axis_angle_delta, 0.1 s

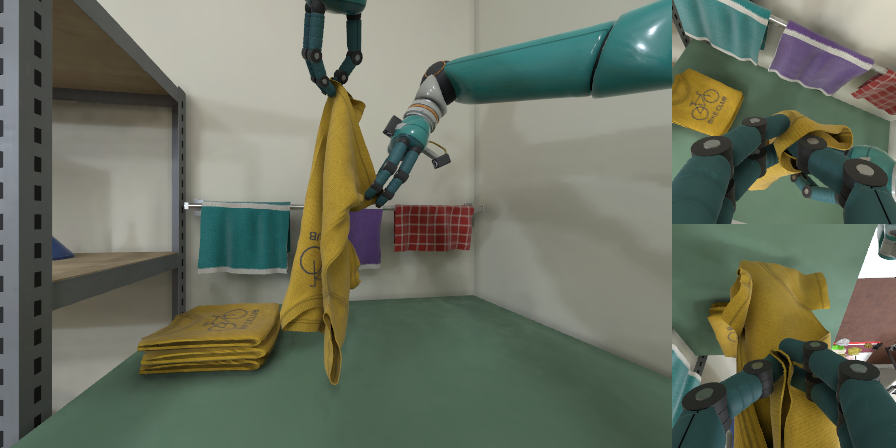R 575 -135 1161, -1 52 -85, -100 -3 -1, 0, tips 0 -6 146, 12 4 147, -12 6 147. L 567 -56 1339, 64 0 -77, 26 -94 22, 0, tips 0 8 146, 12 -4 148, -12 -3 147. Base. Head -8 0. Camera 197 -13 1111, 99 -14 0, -14 -99 0

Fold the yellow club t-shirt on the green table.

right position: -0.1 -0.8 0.5; rotation: -0.64 -0.72 -0.27 1.9; thumb: 0.0 2.3 -1.4; index: 0.0 -1.9 -1.0; middle: 0.0 -1.9 -1.0
left position: -0.1 0.0 0.0; rotation: -0.62 0.09 0.78 3.2; thumb: 0.0 -2.5 -1.4; index: 0.0 2.1 -1.1; middle: 0.0 2.0 -1.0
base: 0.0 0.0 0.0
head: 0.1 0.0
